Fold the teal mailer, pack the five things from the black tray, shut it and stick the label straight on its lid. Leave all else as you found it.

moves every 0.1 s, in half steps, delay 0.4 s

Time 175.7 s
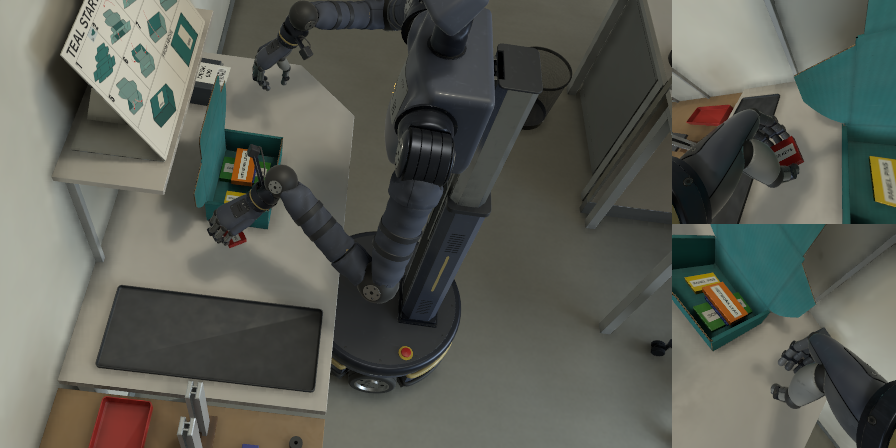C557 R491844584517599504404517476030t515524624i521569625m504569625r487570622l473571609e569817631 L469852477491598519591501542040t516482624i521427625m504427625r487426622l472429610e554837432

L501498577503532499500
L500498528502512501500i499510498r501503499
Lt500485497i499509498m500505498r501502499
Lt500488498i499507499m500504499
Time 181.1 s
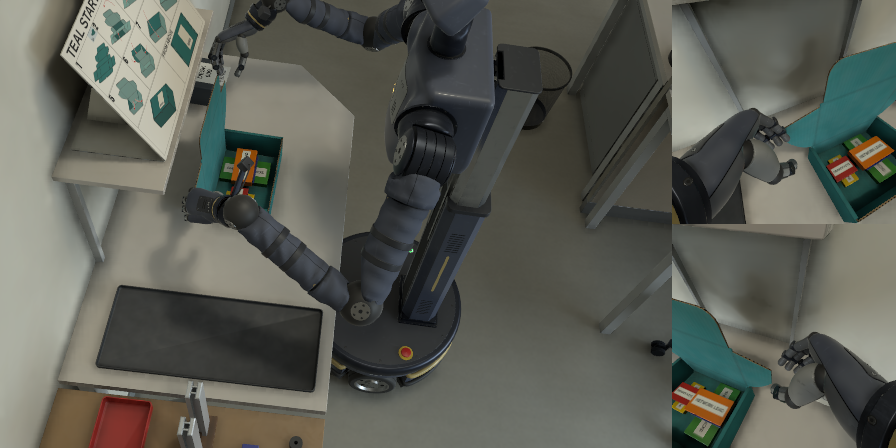C557 R459829579495584446400499507030t515524624i521569625m504569625r487570622l473571609e556824619 L456832477508586551598502480028t515473624i521432625m504430625r488430622l473428609e541822411

hold
hold
R500510469500502500500t500503500i500497500m500497500r500496500l500497500 L508510530498498499500t500497500i500503500m500503500r500503500l500503500
R499520439i500499500m500499500 L513520561499498497500t500498500i500501500m500501500r500504500l500504500
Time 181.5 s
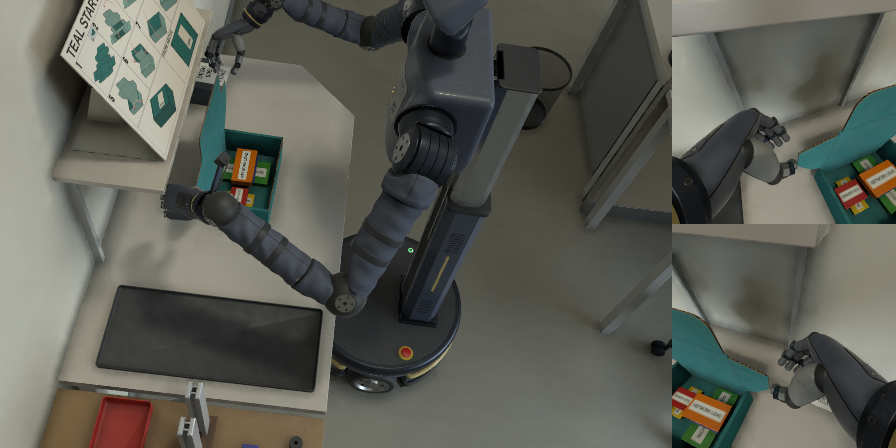C557 R458828579495584446400499507030t515524624i521569625m504569625r487570622l473571609e555824619 L446828477506583555599502485029t515475624i521431625m504431625r488430622l473428609e534821414

R498522429t501509498i500497499m500498499 L513522568t501492498i500504499m500502499
R495518439t500501500i500499500m499500500 L509520559t500499500i500501500m501500500
R496510463t500506499i500497500m500498500 L506512536t500494499i500503500m500502500
Rt499498501i500499501 L503502514t499502502i500501501m500502501
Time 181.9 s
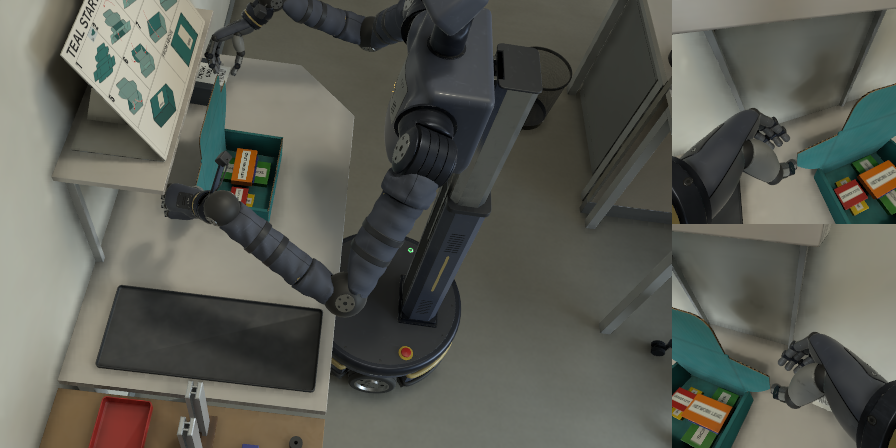C557 R458829577494584446400499508029t515525624i521568625m504568625r487569622l473571609e555825618 L447829479506584554599502486029t515475624i521431625m504431625r487431622l473429609e534822416

Rt500503500i500499500m500499500 Lt500498500i500502500m500501500
Rt500497501 Lt500503501i501500500
Li500499500m500501500
R500500500499500497500 Li500499500
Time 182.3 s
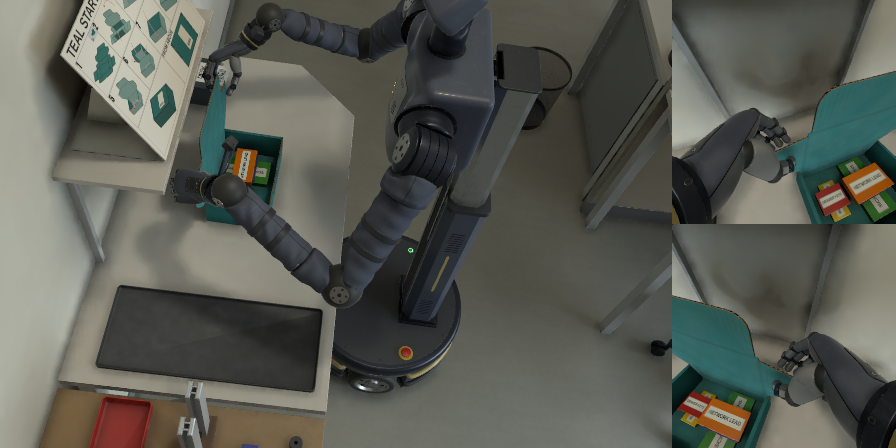C557 R457833564494584446400499508022t515530624i521566625m504567625r487566622l473569609e553829611 L449833491507584554599501486022t515470623i521434625m504433625r488434622l473432609e533826422

Rt500505500i500496500m500495500r500495500l500495500 Lt500495500i500505500m500504500r500505500l500504500
R500500500500500500500 Li500505500m500505500
Rr500495500l500495500 Li500505500m500505500r500505500l500504500
Rt500505500i500496500m500495500r500495500l500495500 Lt500495500i500505500m500505500r500505500l500504500
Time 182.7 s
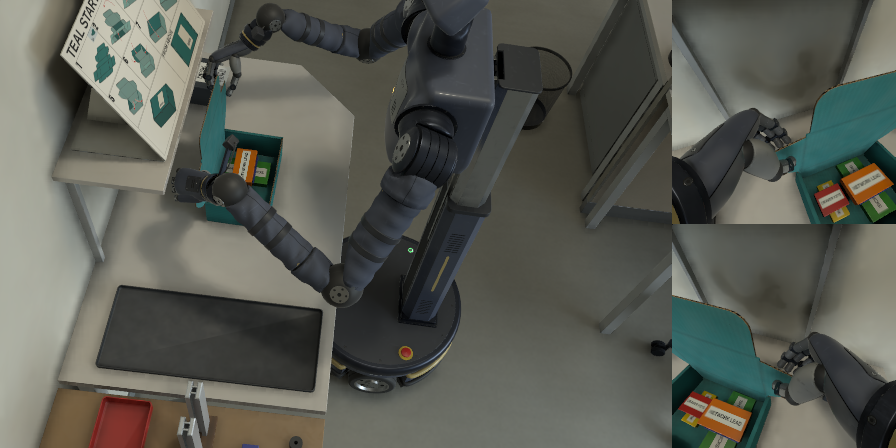C557 R457833564494584446400498508021t515529624i521565625m504566625r487566622l473569609e553829611 L449833492506584554599501486021t515471624i521435625m504434625r488434622l473432609e533826422

Rt500504500i500496500m500495500r500495500l500495500 Li500505500m500505500r500505500l500504500
Rt500504500i500496500m500495500r500494500l500495500 Lt500496500i500505500m500505500r500505500l500504500
Rt500505500i500496500m500495500r500494500l500495500 Lt500495500i500506500m500505500r500505500l500504500
Rt500505500i500496500m500495500r500495500l500495500 Li500506500m500505500r500505500l500504500
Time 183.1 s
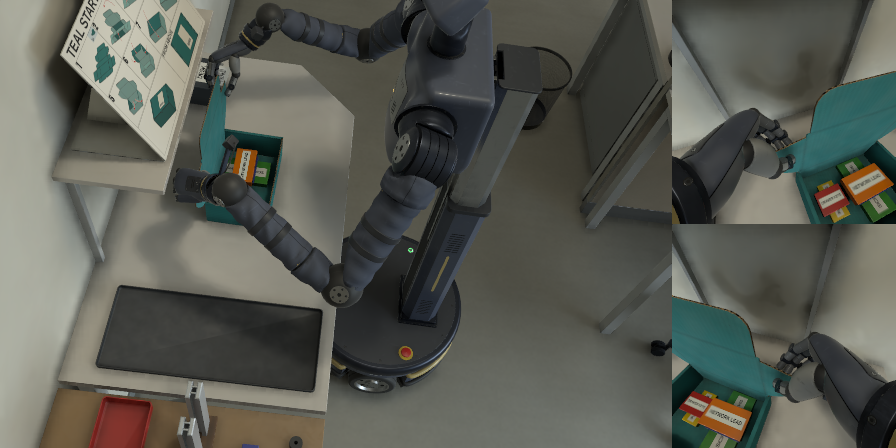C557 R457833564495584446400499508013t515534624i521561625m504561625r487561622l473564609e553828611 L449833491506584554599501486012t515467624i521439625m504439625r488439622l473436609e533826422

Rt500500499i500496500m500495500r500499500l500495500 Lm500505500r500504500l500504500
Rt500500499i500495500m500499500 Lt500493497i499504498m500501499r500505500l500507500
Rt500507498i500499499m500499499r501498499l500496500 Lt501484494i499507496m500502498
Rt501516495i500496498m500498498 Lt502478490i499509495m500502497r501503499
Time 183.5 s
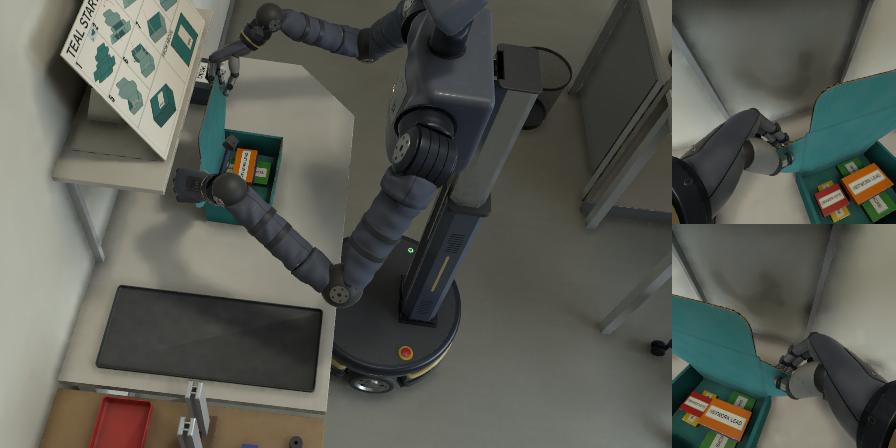C557 R457833564495584446400499508003t515538625i521557625m504555625r487554622l473558609e553828611 L449833491506584554599501486002t515462625i521445626m504445625r487445622l473441609e533826422

Rt502523492i499493496m500495497r501497499 Lt502480492m500503498r501504498l500502500
Rt502522492i499490496 Lt502480492i499512495m500504498l500502500
Rm501494497r500497499 Lt501482492
Rt502520492
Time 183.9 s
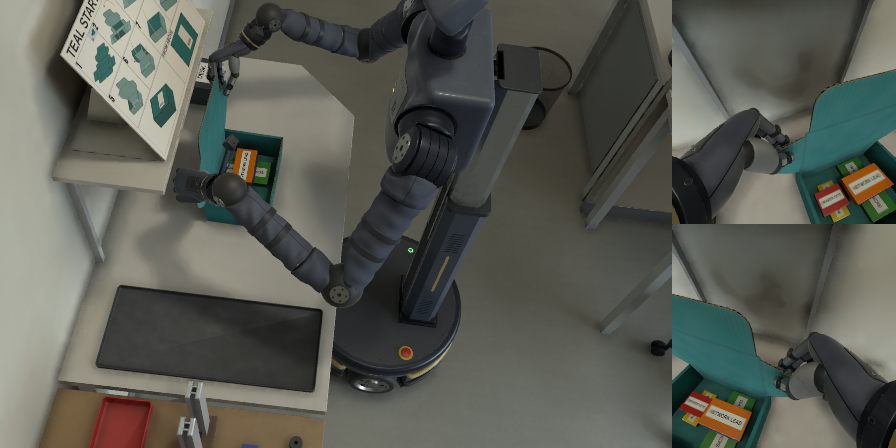C557 R457833564495584446400499508001t515537625i521553626m504553626r487553622l473552609e553828611 L449833491506584554599501486000t515461625i521447626m504447625r487449623l473448609e533826422

Ri499489495
Rt501519492m500493497r501496498
hold
R505500499499508497500 L503500499499492497500
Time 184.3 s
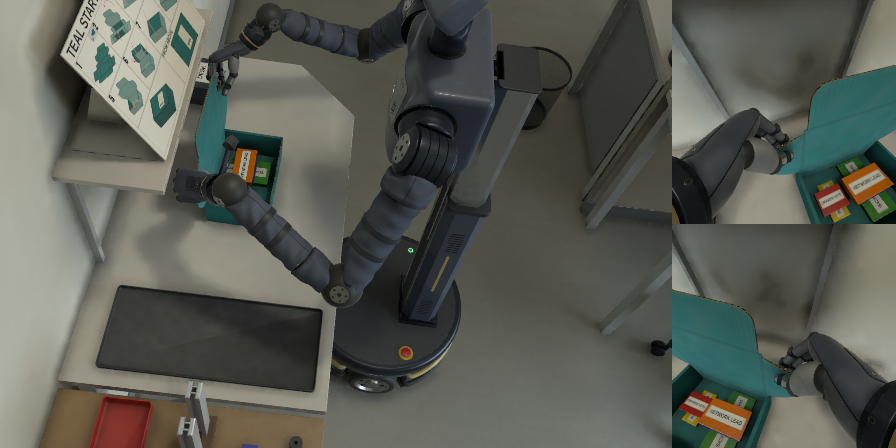C557 R457833564495584446400499508000t516541624i521554625m504553625r488552622l473551609e553828611 L449833491506584554599501486000t516460624i521446625m504447625r488450622l473450609e533826422

R511500497500522496500 L510500499499476495500
R514500497500532493500m501494497r500498499 L516498500498466492500
R516500496500536493500 L516500500498464492500
R515502495500536493500 L515500502500464493500
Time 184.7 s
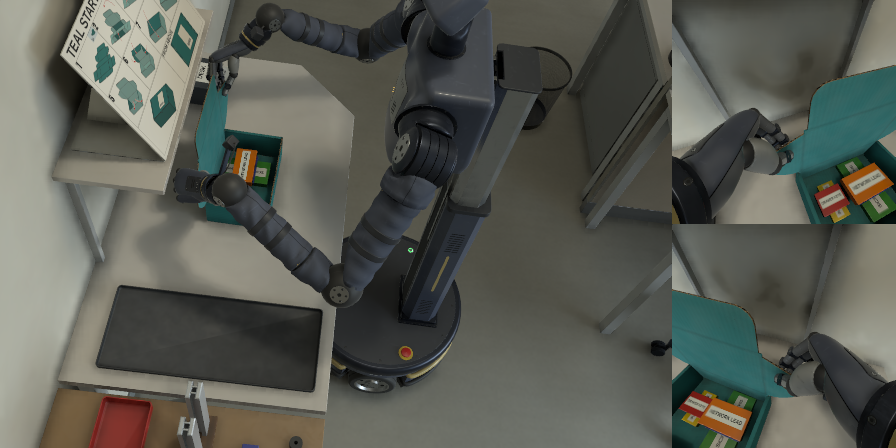C557 R457833564495584446400499509000t516541624i521554625m504553625r488552621l473551609e553828611 L449833491506584554599501487000t516460624i521446625m504447624r488450622l473450609e533826422

R515502495498536492500 L515500502501464491500
R516502493496536491500 L517500503502464492500
R516502493495536492500 L516500505502464492500i500510496m501503499
R514502492493536491500 L516500505503466490500
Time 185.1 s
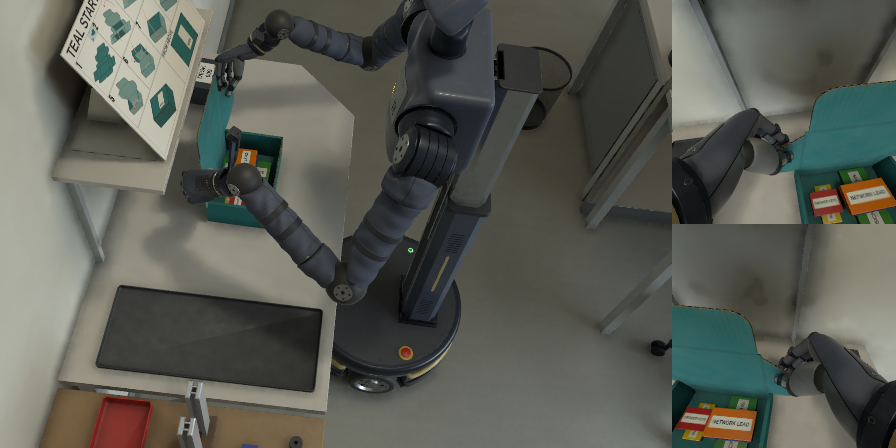C557 R460833564486584448405504532000t516541624i521554625m504553625r487552621l473551609e556832607 L452833491497584554599496512000t515460624i520447625m504448624r487449622l473450609e536829426

R512502491493534491500 L515500506504466489500
R511502490493534489500i500491497 L511500509507466488500
R508502491491534488500e481502477 L510500511507466488500
R504502489489534487500e474496489 L507500511506466485500
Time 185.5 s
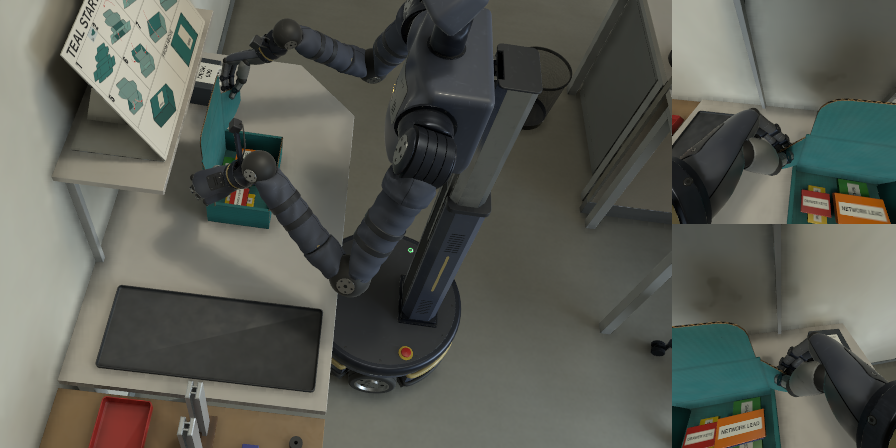C557 R463833562476583450418510557000t515540625i521553625m504553625r487553622l473551609e557835599 L455833492488584553592490538000t515461624i521448625m504447625r487449622l473450609e539833433

R503502490489532487500e472494484 L506500513507468483500e480500537
R502502489489532487500e475496476 L505500512509468485500e480496530
R504502486488532488500e480500467 L507502511508468486500
R506502485487532490500 L509502512509468489500
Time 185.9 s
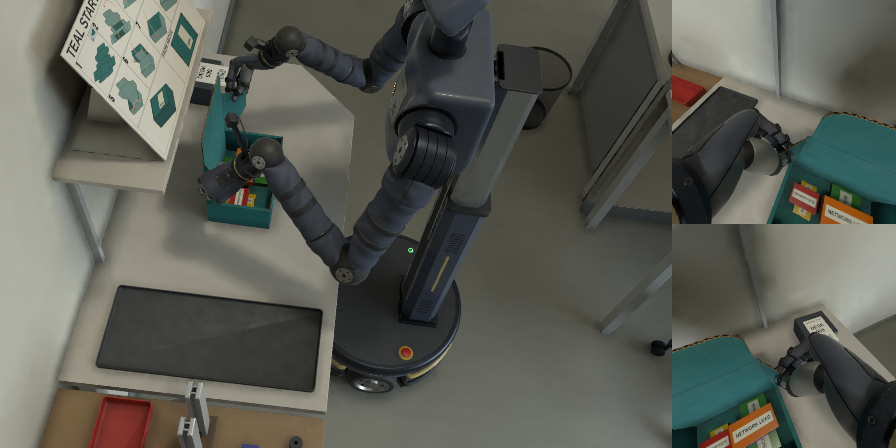C557 R465833561470583452437520575000t515540625i522553625m504553625r487553622l473551609e555837592 L458833493481582553578480560000t515461624i522448625m504447625r487448622l473450609e539836442

R508504486487534495500 L512502514511468493500i498508497r501506497
R511506486487534499500t502522491i499493497 L515504514514466497500
R516508484486532503500 L520506514514466499500
R519510483486532508500 L521510515514468504500
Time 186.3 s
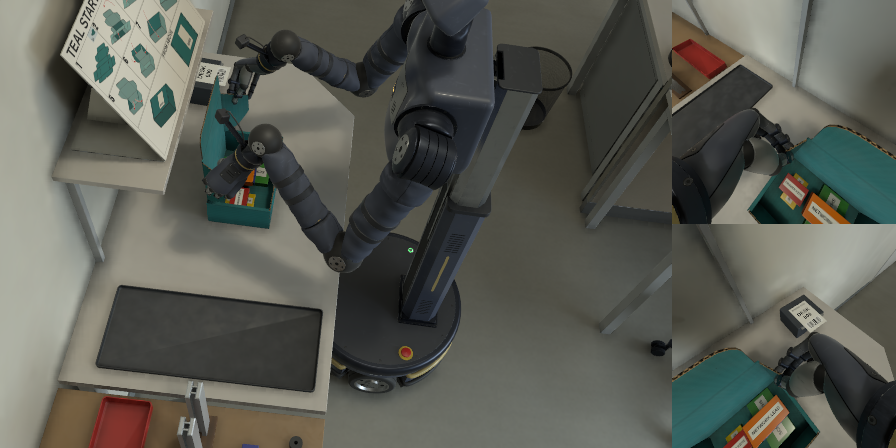C557 R466833559465581454459531586000t515539625i522552625m504554625r487553622l473551609e550837587 L459833495476582553558469575000t515462624i522448625m504447625r487448622l473450609e536836449

R522514483484530511500 L524512514518472508500
R525518485484524519500t504524491i499495498r501495498 L530518513519476516500t504478492
R531524486485518526500e586518495 L533524510520482521500e584518487
R535530488486510531500e605514516 L537530508519492527500
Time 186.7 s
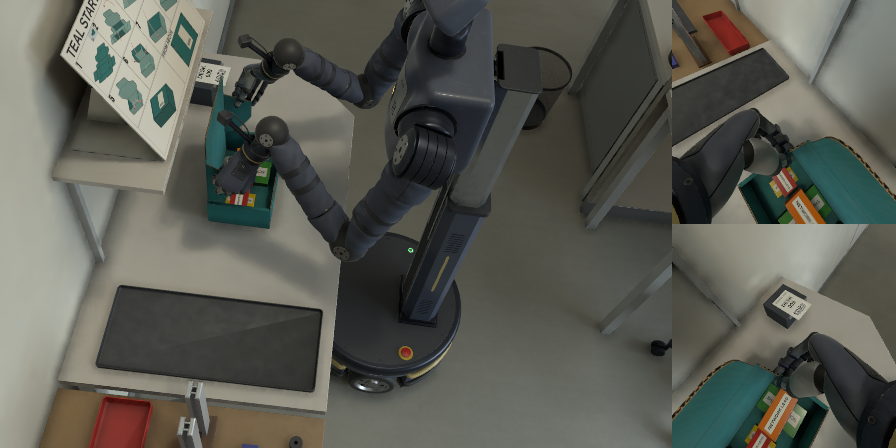C557 R468833556452577458482538591001t514538625i521552624m504554625r487554622l473551609e552838578 L462833497462577551537461585001t514463624i520448625m504446625r487447623l473450609e539838458

R536536491490500533500e618508533 L537536504517500531500i500506498r501507497
R534540494496492535500e619498547 L537542501511508532500
R533544496498486534500t506526491i500497499e612488557 L533546499507514532500t506475491i500505498
R530548497501484533500e601478560 L529550498505518531500
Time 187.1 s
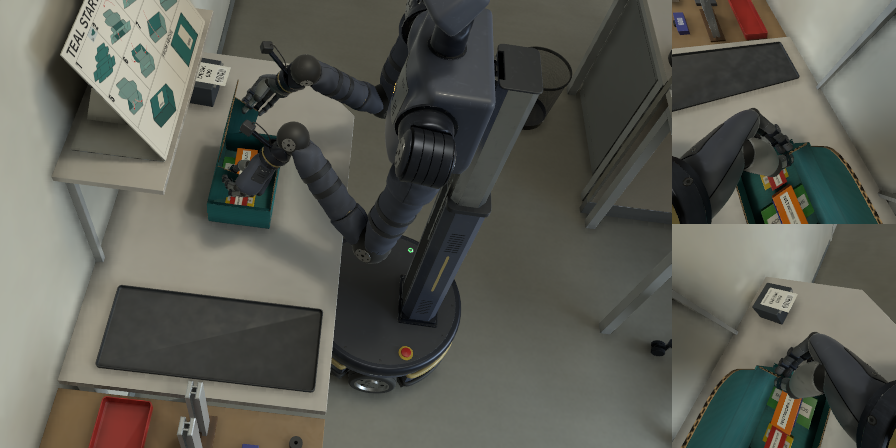C557 R474836554433564462491543590003t513536625i521551624m504555626r487555622l473551609e565842573 L468836498443564551528456585003t513465625i520449625m505445625r487447623l473450609e553842460

R527552497503482530500t508527490 L527552497503520530500
R524552498505482531500 L524554498500518531500t507475491r501508496
R522554499506486534500 L522558499501514533500
R517548499504490525500e555484486 L518550501502512524500e560484505
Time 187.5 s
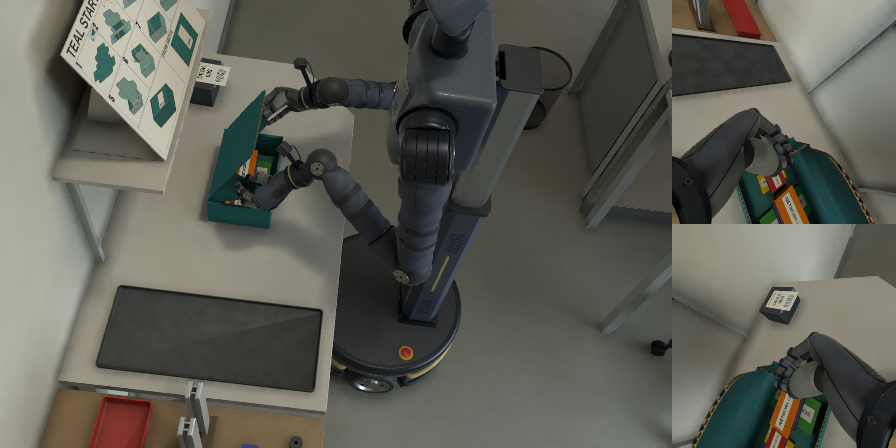C557 R482843554421545459476538589004t512535625i521551624m504556626r487555623l473551609e589842582 L475842497431545557542462582004t513466625i521449625m505445626r487446623l473450609e575842446

R509528496499492509500e528492489 L510530503502508508500e531492507
Rt508527490m500489495r501493497l497501500 L502516504
Rl494502501 Lt507474491l496499501
Rt509527490l492502501
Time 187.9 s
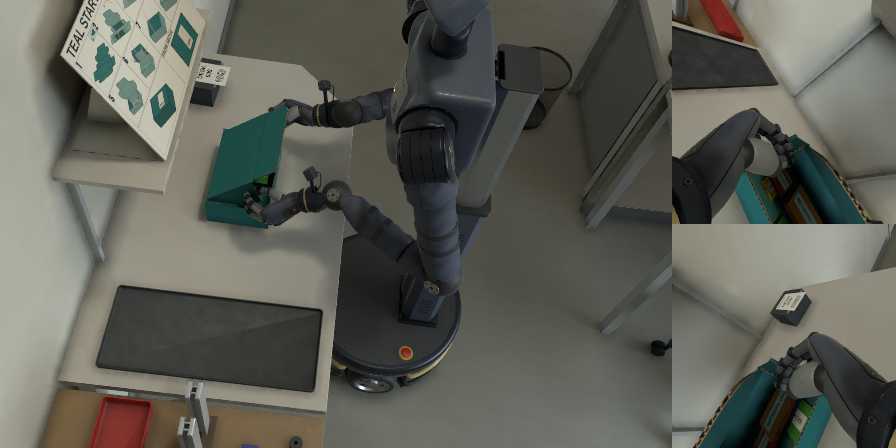C557 R487852553415528455461524589005t513535626i521552625m504557627r487555623l473550609e607837588 L480851496427528562558476578005t514466625i521448625m505444626r487446623l473450609e591836437

R497502501500500500500 L497500501500500500500
Ll494499501
hold
hold
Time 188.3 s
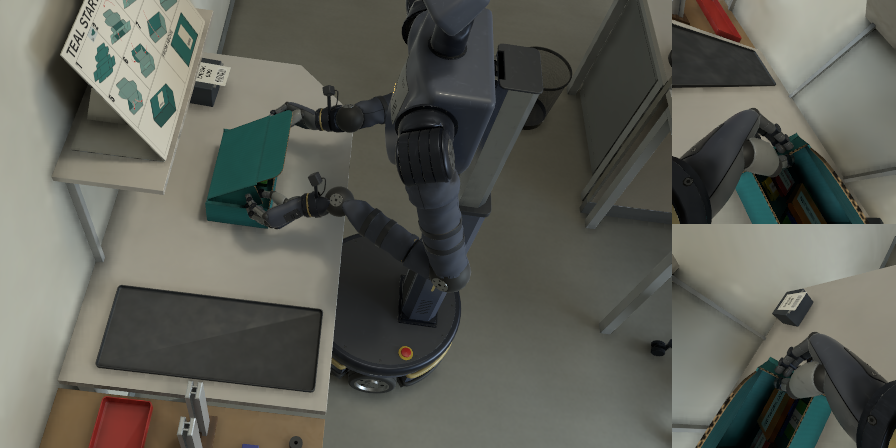C557 R487853553415526454459522589005t513535626i521553625m504557627r487555623l477550609e611836586 L481852496426525563559478578005t514466625i521448625m505444626r487446623l475451609e596835439

R497500501500500500500 L497500501500500500500
hold
R500504500 L500504500r502506497l502501499
hold
